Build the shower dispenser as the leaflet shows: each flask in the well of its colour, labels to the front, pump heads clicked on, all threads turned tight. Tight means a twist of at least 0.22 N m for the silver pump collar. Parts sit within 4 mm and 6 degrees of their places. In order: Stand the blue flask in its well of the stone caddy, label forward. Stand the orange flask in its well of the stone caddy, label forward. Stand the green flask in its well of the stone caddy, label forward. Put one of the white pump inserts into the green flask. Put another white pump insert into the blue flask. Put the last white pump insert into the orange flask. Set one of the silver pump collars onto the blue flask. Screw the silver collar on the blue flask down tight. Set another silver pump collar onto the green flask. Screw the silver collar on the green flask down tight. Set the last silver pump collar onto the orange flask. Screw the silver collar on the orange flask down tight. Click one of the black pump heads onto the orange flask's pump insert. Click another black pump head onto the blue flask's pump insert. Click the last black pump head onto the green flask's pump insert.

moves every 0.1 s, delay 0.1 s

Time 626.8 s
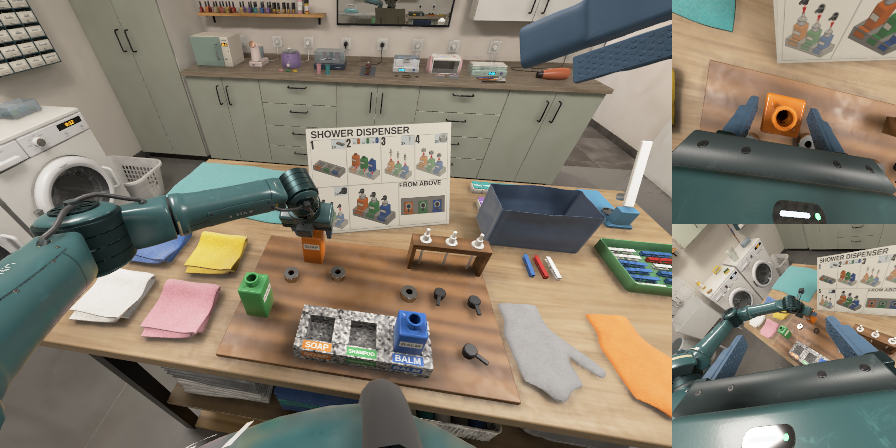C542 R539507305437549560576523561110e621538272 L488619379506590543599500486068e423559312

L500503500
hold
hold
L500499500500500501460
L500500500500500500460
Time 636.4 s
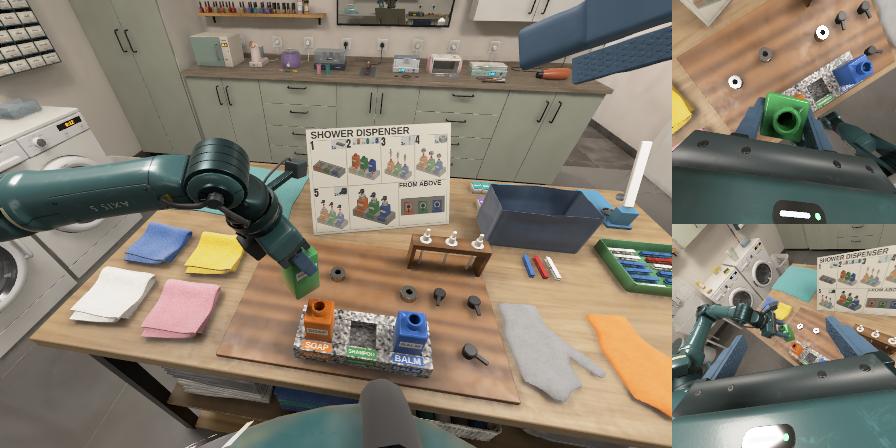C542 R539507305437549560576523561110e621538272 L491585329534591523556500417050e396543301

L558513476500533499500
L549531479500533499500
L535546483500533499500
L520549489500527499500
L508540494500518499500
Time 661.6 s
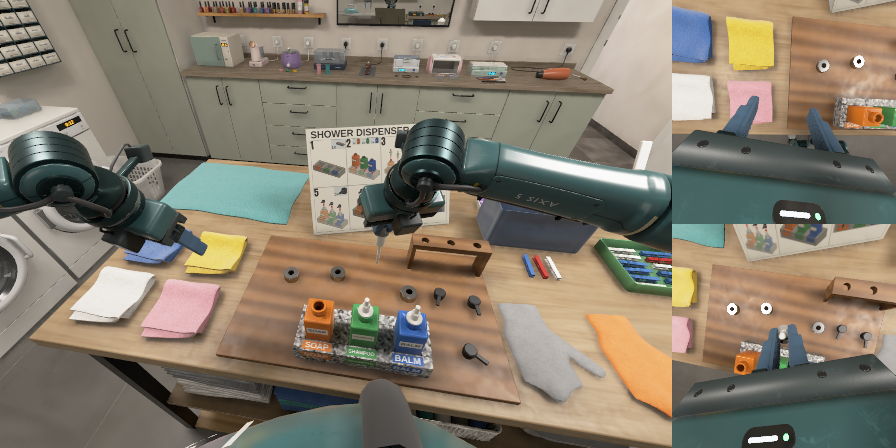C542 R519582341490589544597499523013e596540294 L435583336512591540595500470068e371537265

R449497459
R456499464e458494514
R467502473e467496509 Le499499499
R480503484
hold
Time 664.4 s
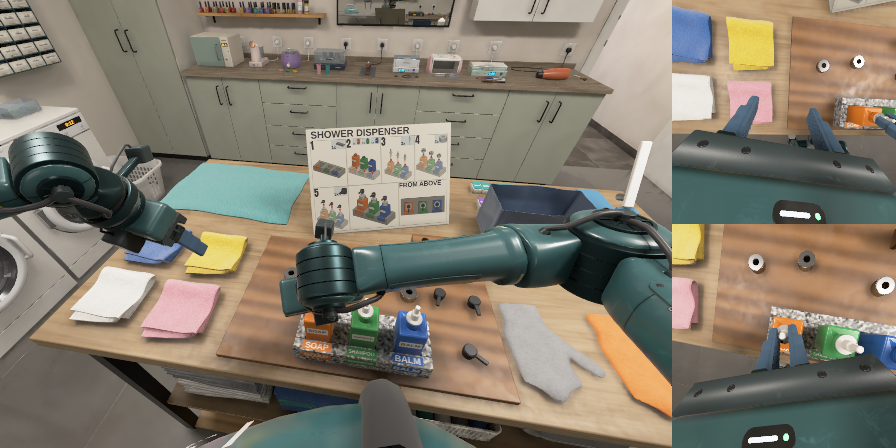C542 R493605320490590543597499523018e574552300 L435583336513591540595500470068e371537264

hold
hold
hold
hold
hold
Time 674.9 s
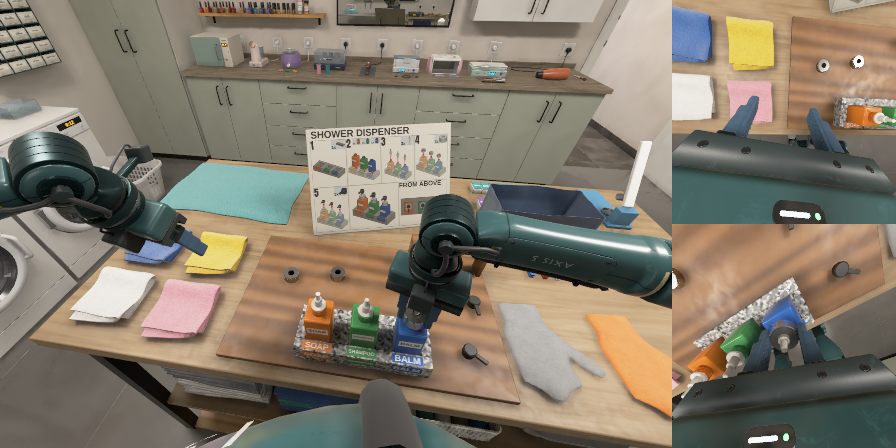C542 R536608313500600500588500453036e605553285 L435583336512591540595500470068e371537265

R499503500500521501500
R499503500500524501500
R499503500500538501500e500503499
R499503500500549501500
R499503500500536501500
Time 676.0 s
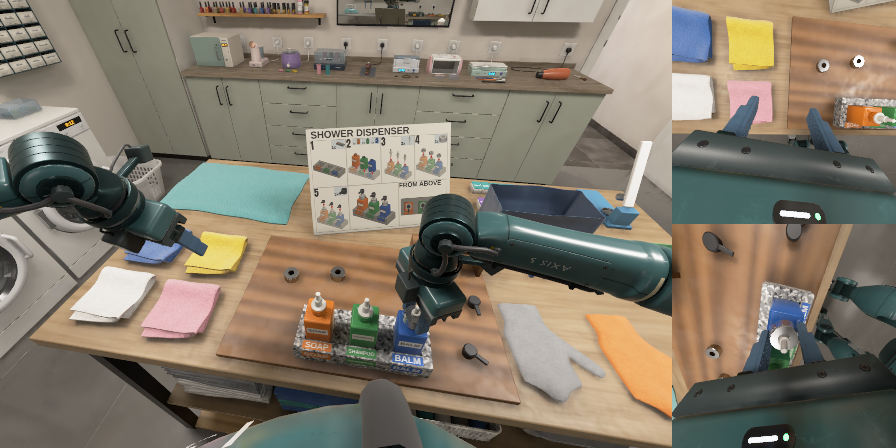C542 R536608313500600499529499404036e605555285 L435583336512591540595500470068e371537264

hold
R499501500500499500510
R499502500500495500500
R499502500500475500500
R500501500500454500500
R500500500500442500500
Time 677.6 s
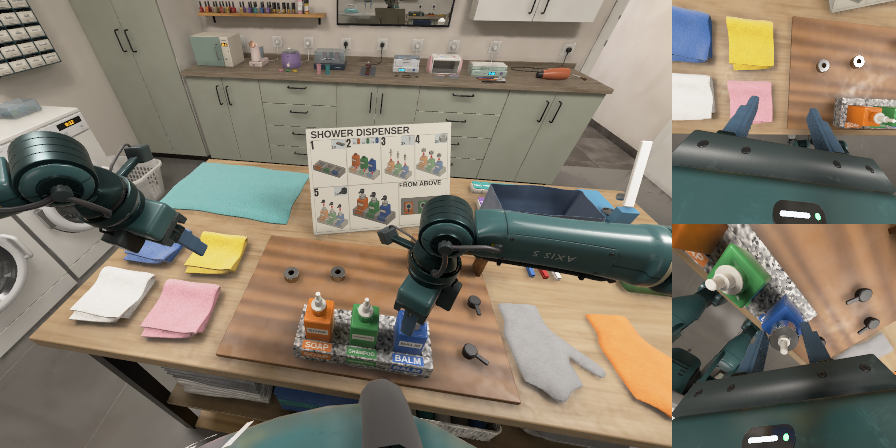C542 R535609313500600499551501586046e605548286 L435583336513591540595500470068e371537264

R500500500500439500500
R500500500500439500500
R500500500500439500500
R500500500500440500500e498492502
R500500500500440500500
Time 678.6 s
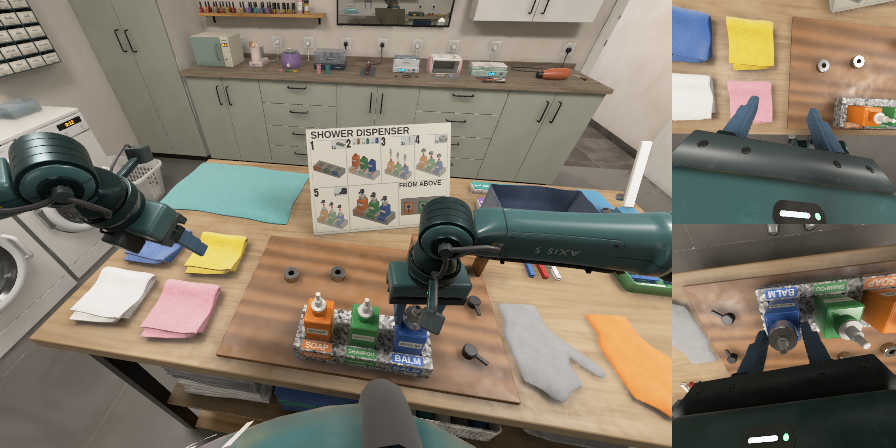C542 R535609313500600500400500491046e605542287 L435583336513591540595500470068e371537264

hold
R500500500500498500500
hold
R500500501500500500480
hold
R500500500
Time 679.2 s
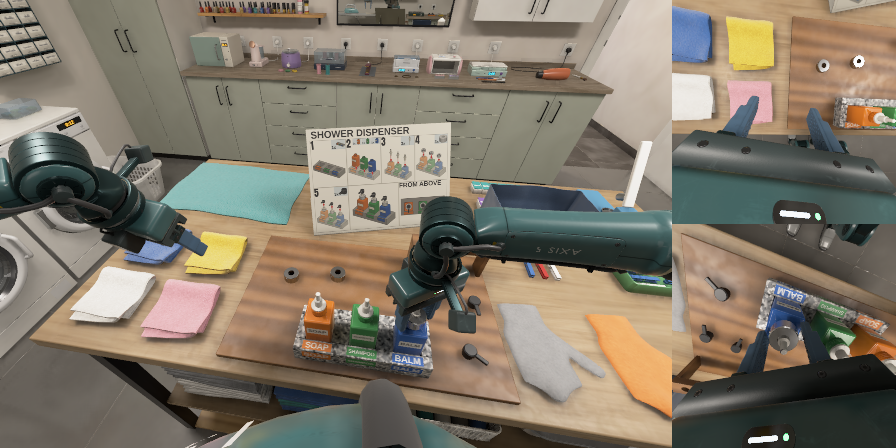C542 R535609313500600499408500460046e605542287 L435583336513591540595500470068e371537264

hold
hold
hold
R500500500500504500500
R500500500500525500500
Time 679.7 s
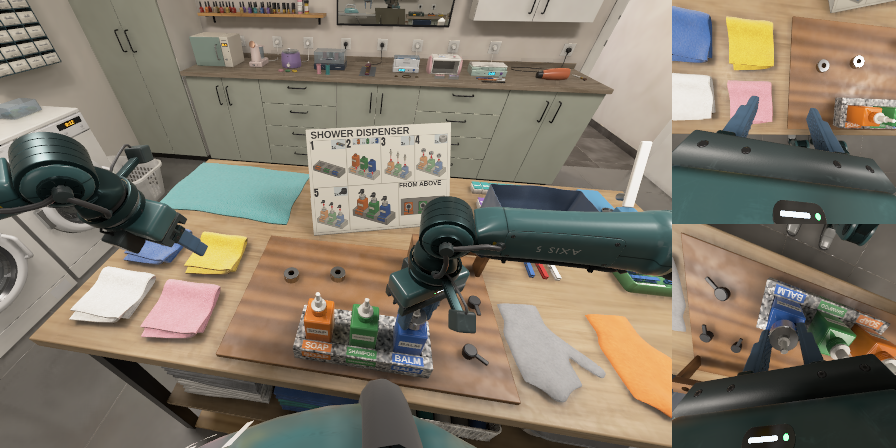C542 R536609313500600500408500462035e605542287 L435583336513591540595500470068e371537264

R500500500500548500500
R500500500500559500500e500502500
R499500500500561500500
R499500500500562501500
R499500500501562501500
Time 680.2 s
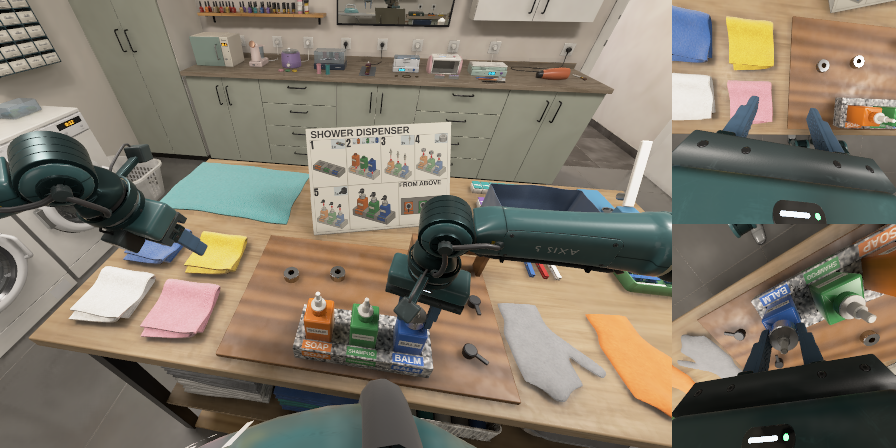C542 R536609313501600499417501556035e605543287 L435583336512591540595500470068e371537264

R499500500501562501500
R499500500500563501500
R500500500500563501500
R500500500501562501500e501505498
R500500500501562501500
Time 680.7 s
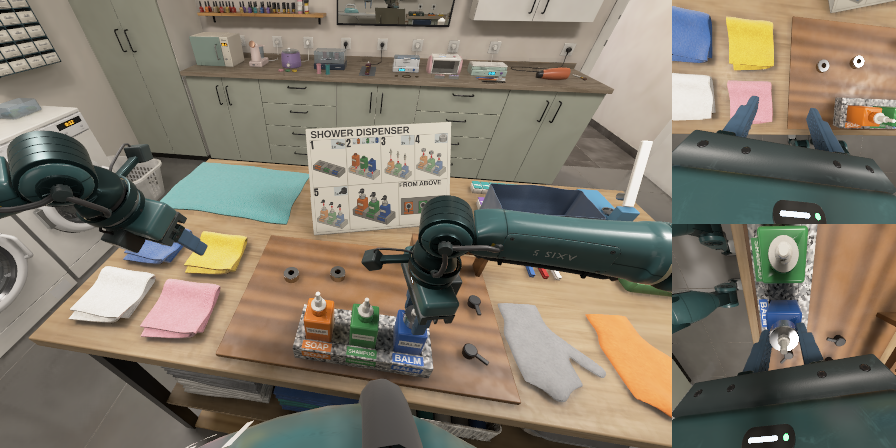C542 R536609313500600499504501600035e605546287 L435583336513591540595500470068e371537264

R499500500500562500500
R499500500500562500500
R499500500501559500500e500505499
R500500500501546501500
R500500501500531501500
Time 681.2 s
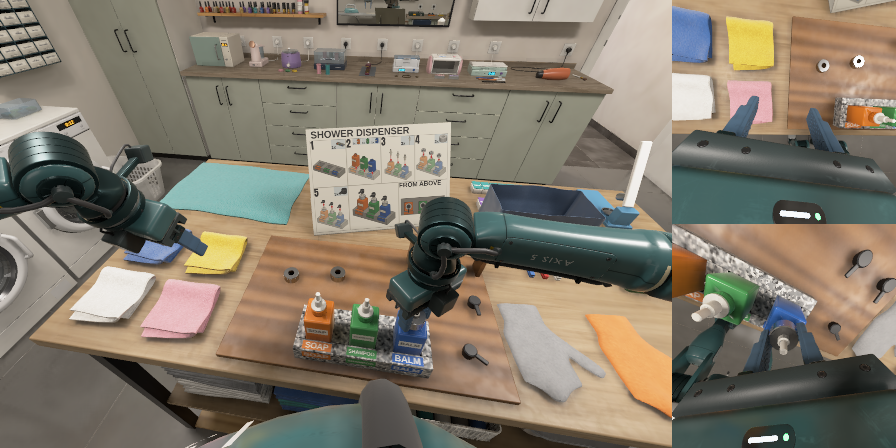C542 R535609313500600499592500538035e605550286 L435583336513591540595500470068e371537264

R500500501500523500500
R499500500501520500500
R500500500501520500500
R500500500500520500500
R500500501500521500500
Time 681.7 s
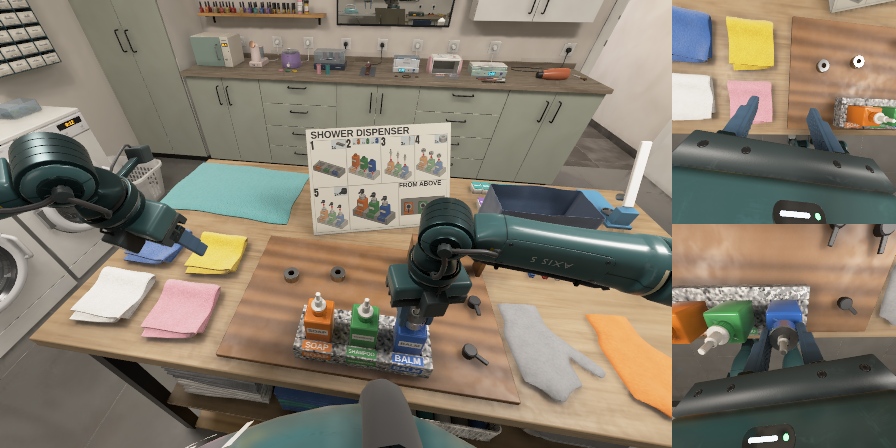C542 R535609313500600500600500504035e605551286 L435583336513591540595500470068e371537264

R500500500501521500500
R500500500501520501500
R500500501501520501500
R500500501500520500500
R499500501500523500500e499499501
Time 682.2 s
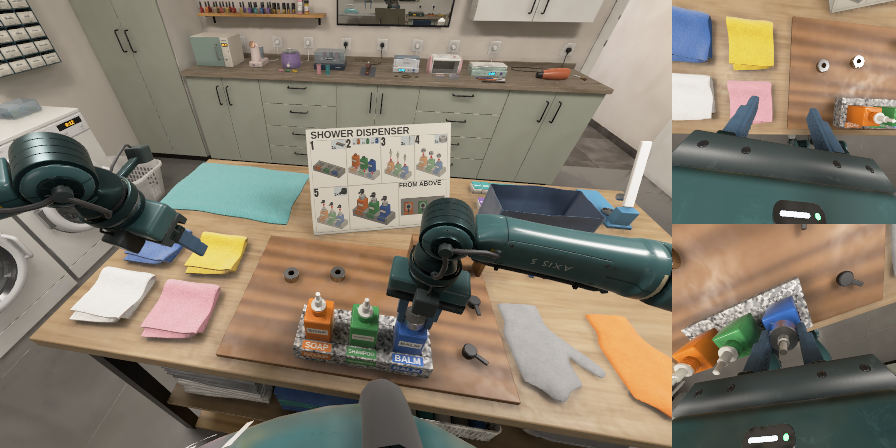C542 R535609313500600499594500467035e605553285 L435583336512591540595500470068e371537264

R500500500501537500500
R500500500501550500500
R500500500501544500500
R500500501500530500500
R500500501500522500500
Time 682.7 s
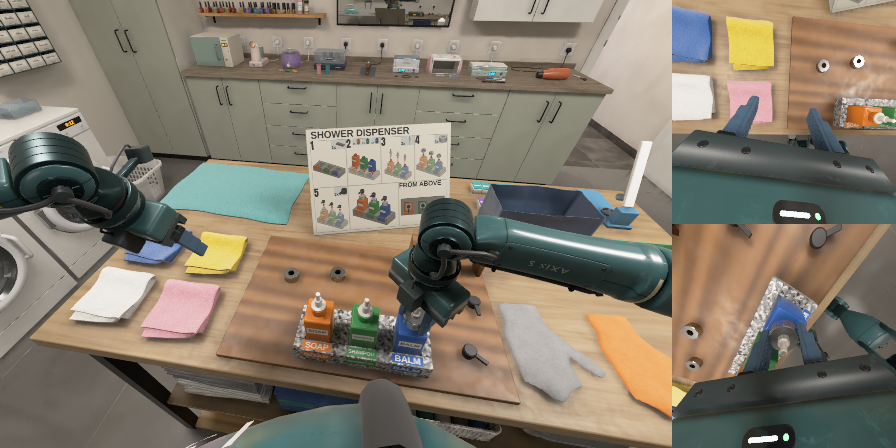C542 R535610313500600499550499413035e605556285 L435583336513591540595500470068e371537264

R500500500500521500500
R500500500501521500500
R500500500501519500500
R500500500500512500500
hold
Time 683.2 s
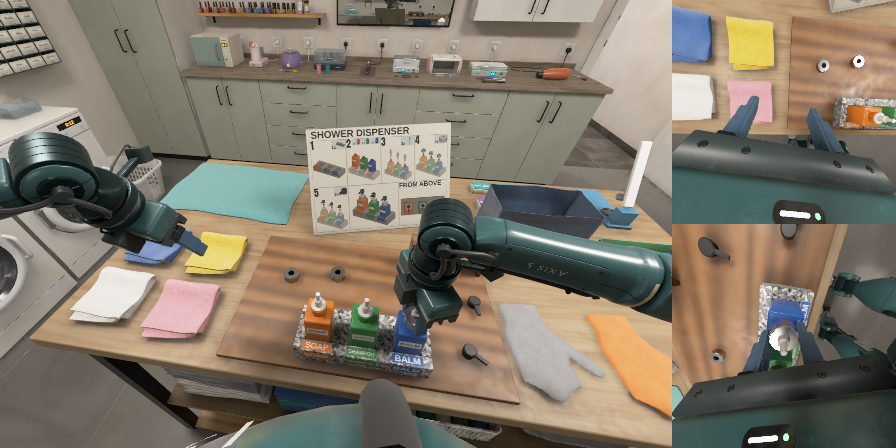C542 R535610313500600500520500402035e605557284 L435583336513591540595500470068e371537264

hold
R500500500500499500511
R500500500500494500500
R500500500500474500500
R500500500500452500500
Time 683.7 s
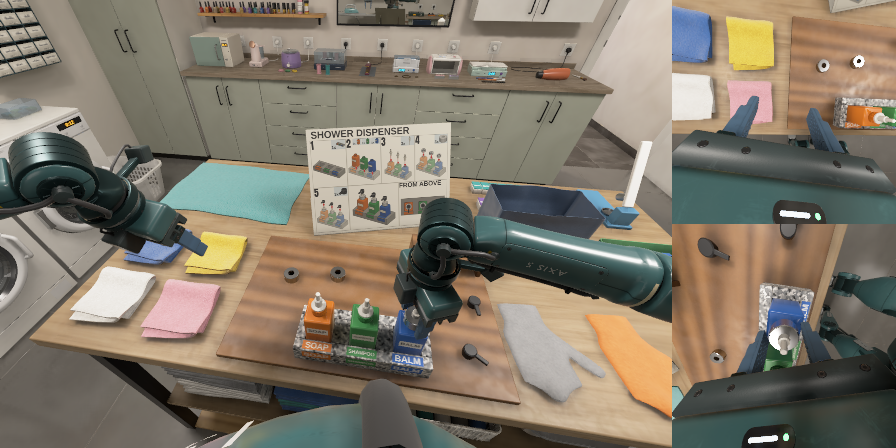C542 R535610313500600499526499403046e605557284 L435583336513591540595500470068e371537264

R500500500500440500500
R500500500500438500500e501488503
R500500500500438500500
R500499500499438500500
R500499500499438500500
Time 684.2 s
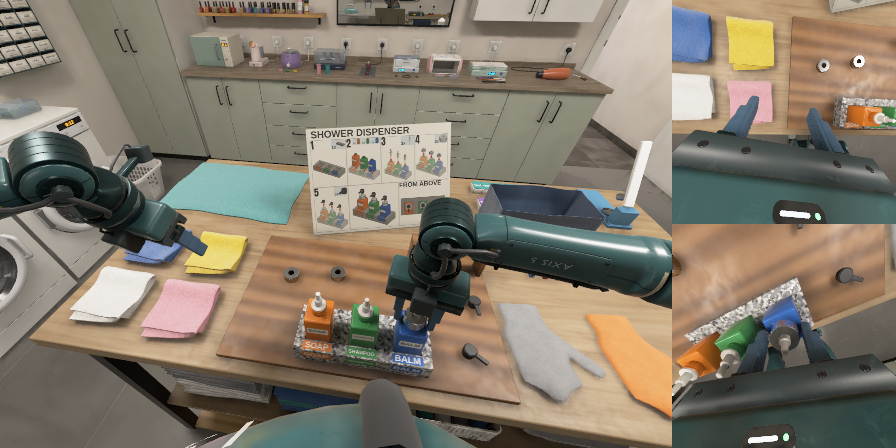C542 R535609313500600499599500487046e605552286 L435583336513591540595500470068e371537264

R500500500500438500500
R500500500500438500500
R500500500500438500500
R500500500500438500500
R500500500500438500500
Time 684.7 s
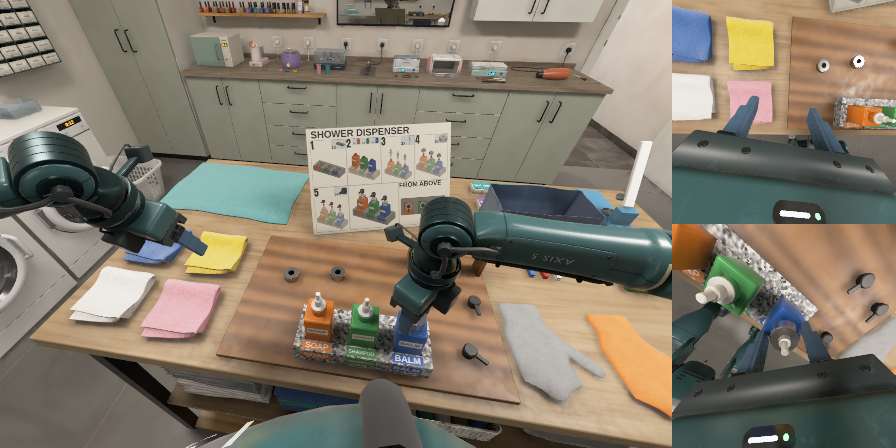C542 R535609313500600499564501577046e605549286 L435583336513591540595500470068e371537264

R500500500499438500500e500490502
R500500500499438500500
R500500500500438500500
R500500500500438500500
R500500500500438500500
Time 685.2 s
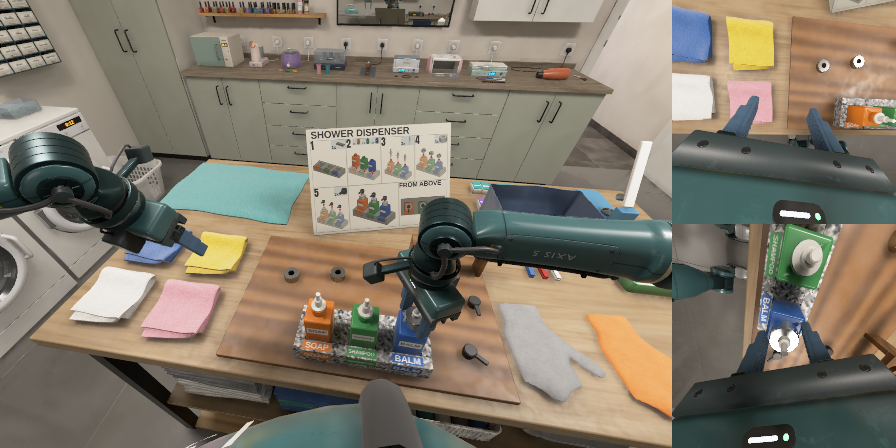C542 R535610313500600499458501591046e605545287 L435583336513591540595500470068e371537264

R500500500500438500500
R500500500500438500500
R500500500500439499500
R500500500499439499500
R500500500499442499500
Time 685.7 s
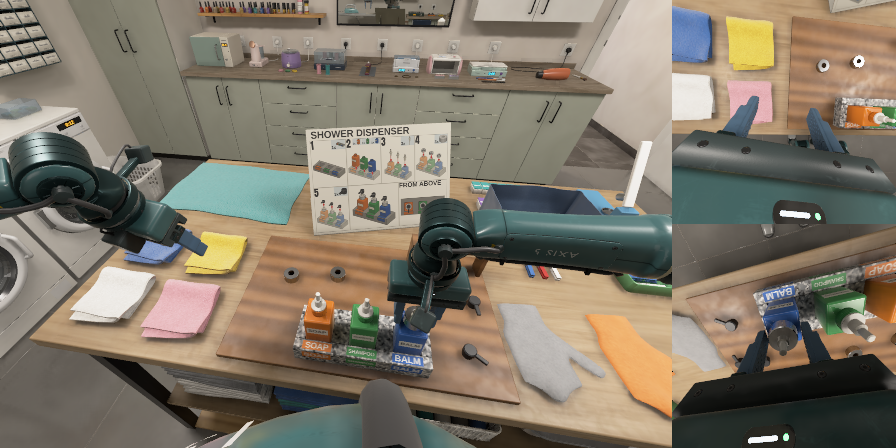C542 R535610313501600500400501492046e605543288 L435583336512591540595500470068e371537264

R500500500500462500500
R500500500
R500500500500498500500
hold
R500500500500500500480
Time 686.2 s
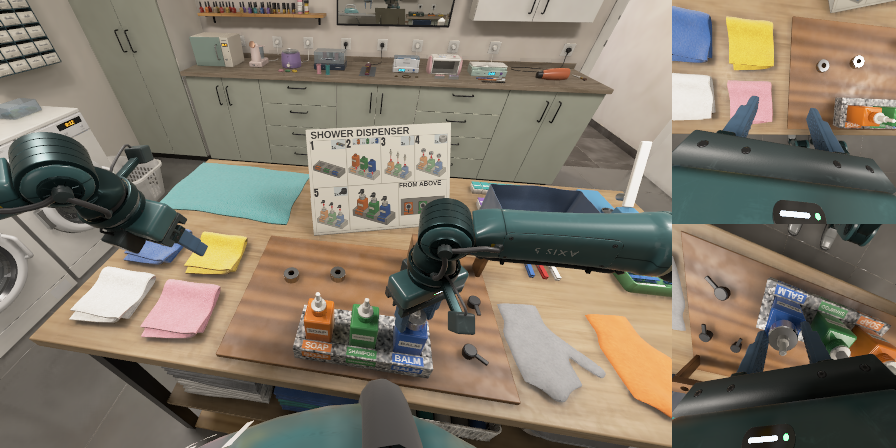C542 R535610313501600500409501459046e605542288 L435583336512591540595500470068e371537264

hold
hold
hold
R500500500500505500500e499496501
R500500500500525500500
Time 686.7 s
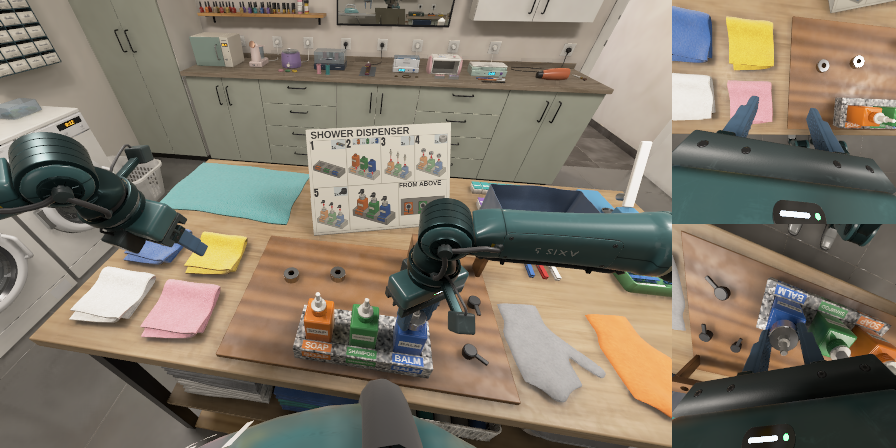C542 R536610313501600500408501460036e605542288 L435583336513591540595500470068e371537264

R500500500500547501500
R500500500500559501500
R500500500501562501500
R499500500501563501500
R499500500501562501500
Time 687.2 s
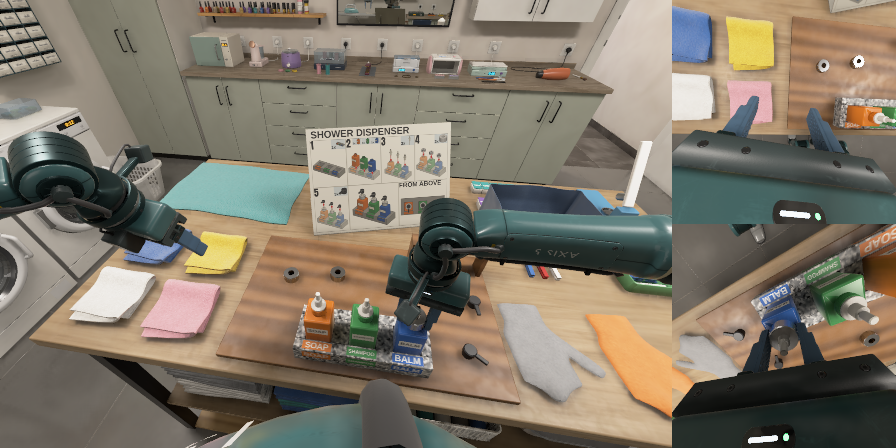C542 R536610313500600500411500546036e605543287 L435583336512591540595500470068e371537264

R499500501501562501500
R499500501501562501500e501503499
R499500501501562501500
R500500500501562501500
R500500500501563501500
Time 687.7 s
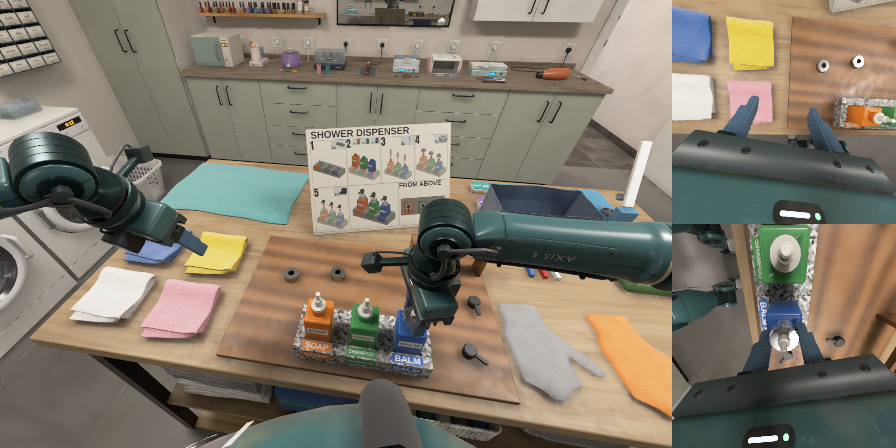C542 R535610313501600500514500599036e605547287 L435583336513591540595500470068e371537264

R500500501501563501500
R500500501501562500500
R500500501501559500500
R500500501501546500500
R500500500501531500500
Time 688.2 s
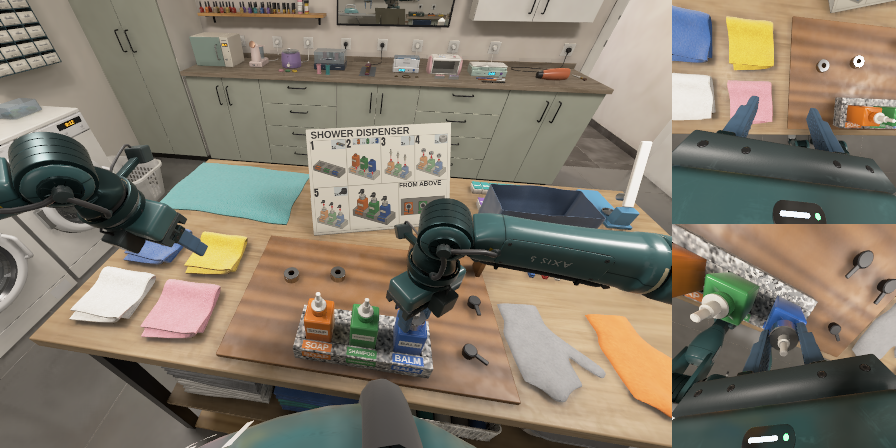C542 R535610313500600499590500544036e605551286 L435583336513591540595500470068e371537264

R500500500501522500500
R500500501501520500500e501498500
R501500501501520500500
R501500501501521500500
R500500500501521500500
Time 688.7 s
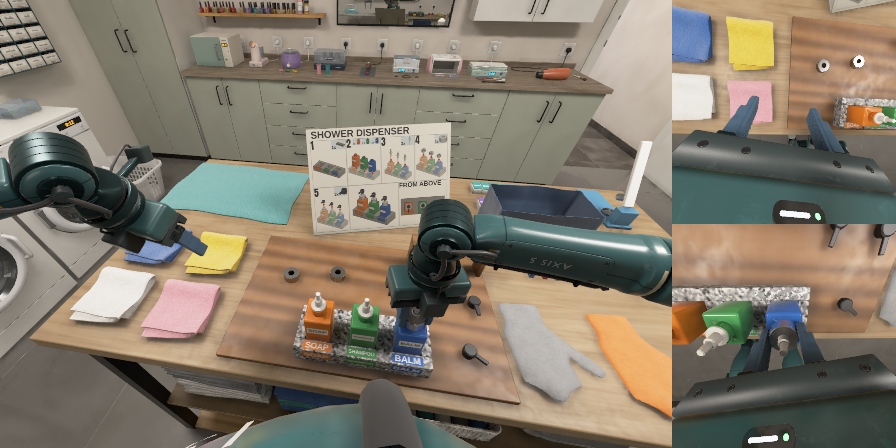C542 R536610313500600500600500500036e605552285 L435583336513591540595500470068e371537264

R500500500501520500500
R500500500500520500500
R500500500500521500500
R500500500500521499500
R500500500501520500500
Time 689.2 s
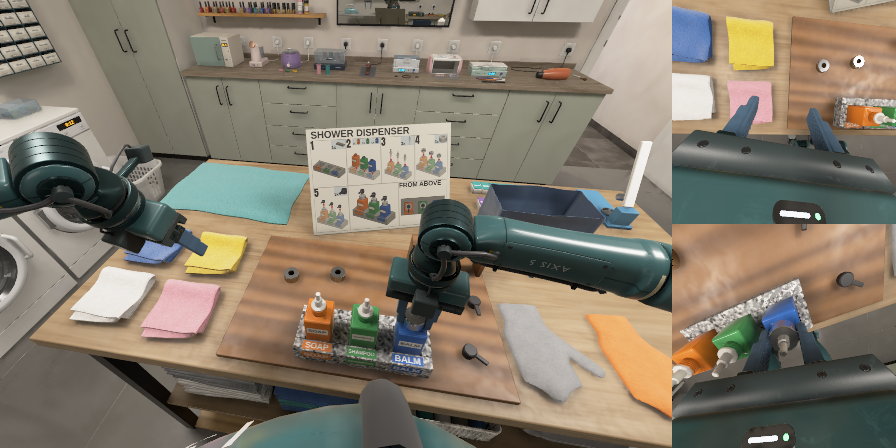C542 R536610313500600500594500467036e605553285 L435583336513591540595500470068e371537264

R500500500501520500500
R500500500500520500500
R500500501500520500500
R500500500500521500500
R500500500501521500500
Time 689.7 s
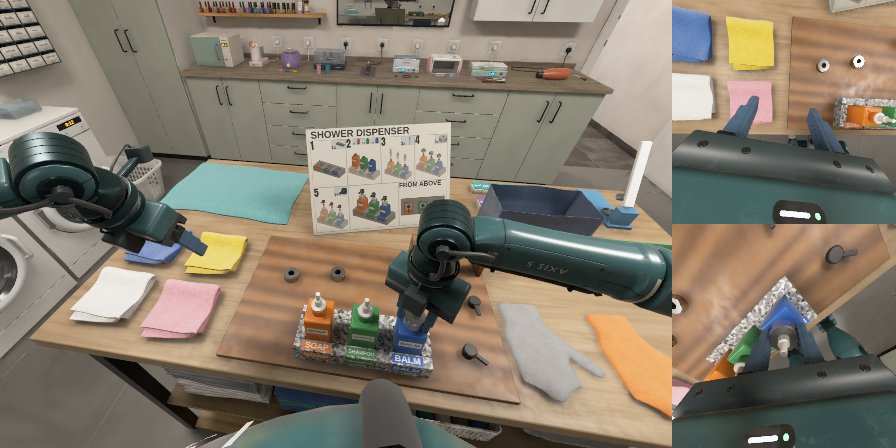C542 R536610313501600500576499435036e605555285 L435583336513591540595500470068e371537264

R500500500501523500500
R500500500500537500500
R500500500500548500500
R500500500500535500500
R500500500500514500500e501499500
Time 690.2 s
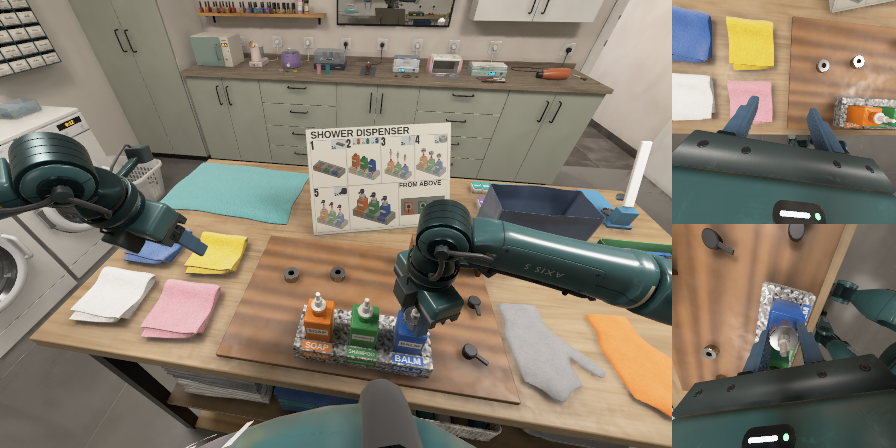C542 R535610313501600500525499403036e604558284 L435583336513591540595500470068e371537264

hold
hold
R500500500500499500510
R500500500500495500500
R500500500500476500500
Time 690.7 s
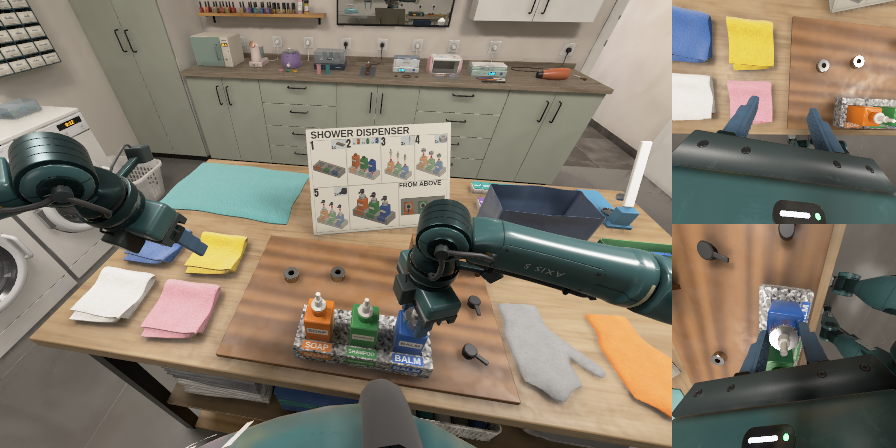C542 R536610313501600500521499402046e604558284 L435583336513591540595500470068e371537264

R500500500500456500500
R500500500499445500500
R500499500499443500500
R500500500499443500500
R500500500499443500500
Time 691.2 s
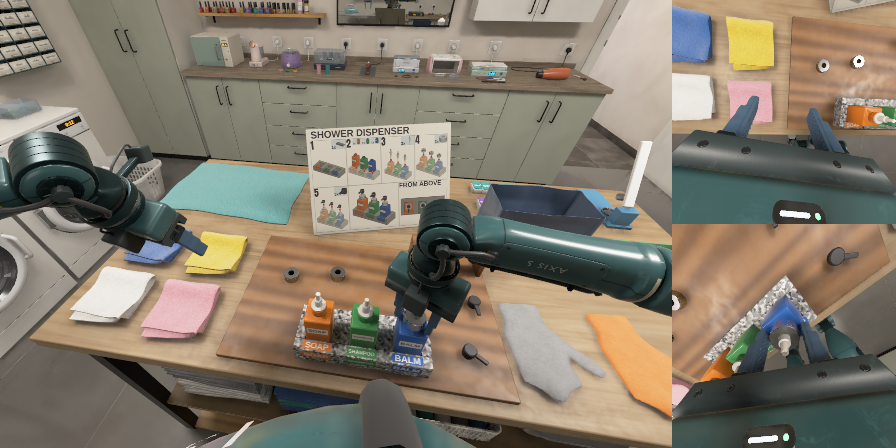C542 R536610313501600500591499458046e605554285 L435583336513591540595500470068e371537264

R500500500499443500500
R500500500499443500500
R500500500499443500500e500489503
R500500500499443500500
R500499500500443500500
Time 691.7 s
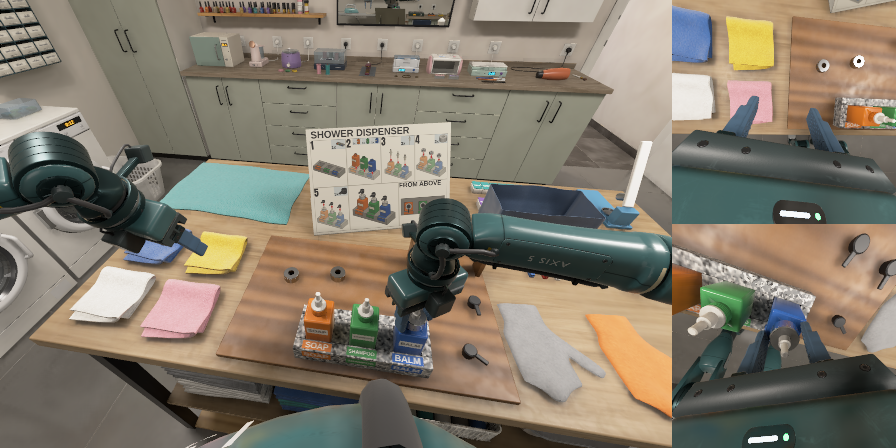C542 R536610313501600499588500548046e605551286 L435583336512591540595500470068e371537264

R500500500500443500500
R500500500499443500500
R500500500499443500500
R500500500499443500500
R500500500499443499500
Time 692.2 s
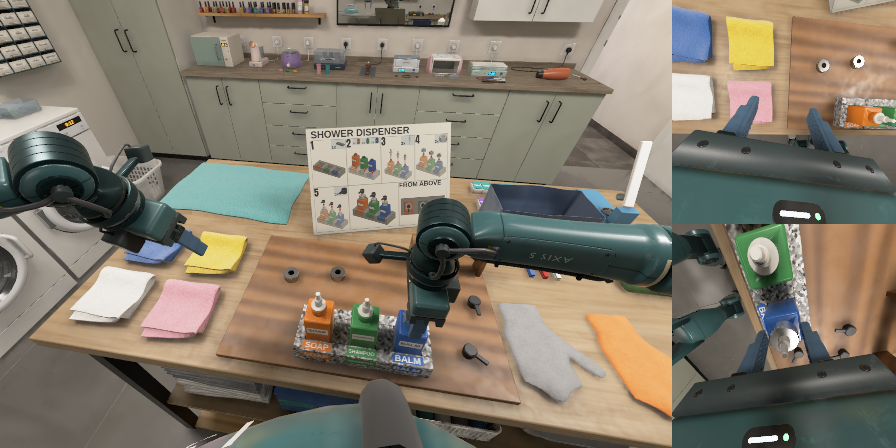C542 R536610313501600499504501600046e605547287 L435583336513591540595500470068e371537264

R500500500499443499500
R500500500499443500500
R500500500499443500500
R500500500499443500500e501490501
R500500500499443500500
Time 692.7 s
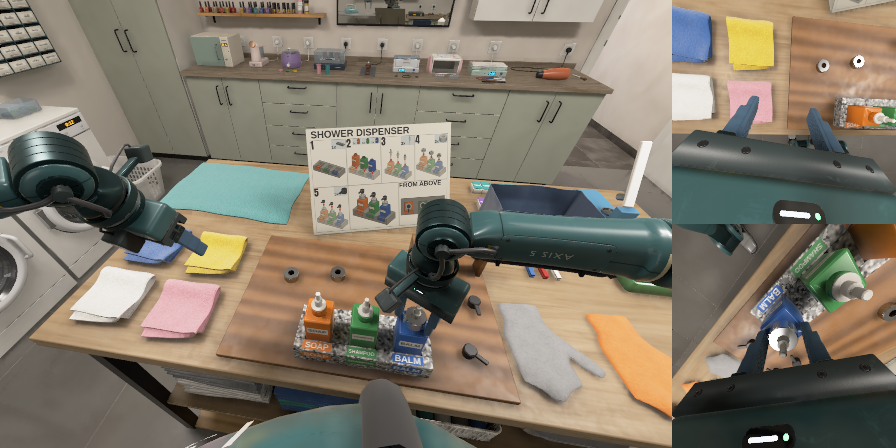C542 R535610313502600500416502555046e605545288 L435583336512591540595500470068e371537264

R500500500499447500500
R500500500499466500500
R500500500500487500500
hold
R500500500500500500500
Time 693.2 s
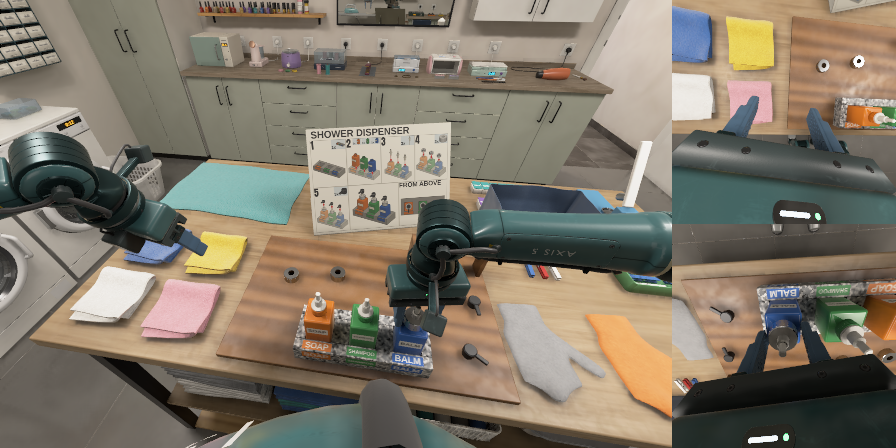C542 R536610313501600500400501496046e605542288 L435583336513591540595500470068e371537264

hold
hold
R500500500500500500480
hold
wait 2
R500500500500504500500
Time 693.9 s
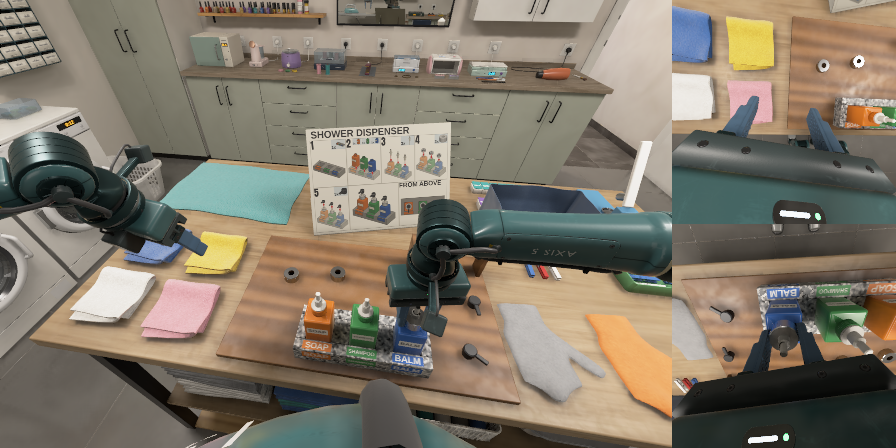C542 R536610313501600500400501496036e605542288 L435583336512591540595500470068e371537264

R500500500500523500500
R500500500501543500500
R500500500501554500500
R500500500501556500500
R500500500501556501500
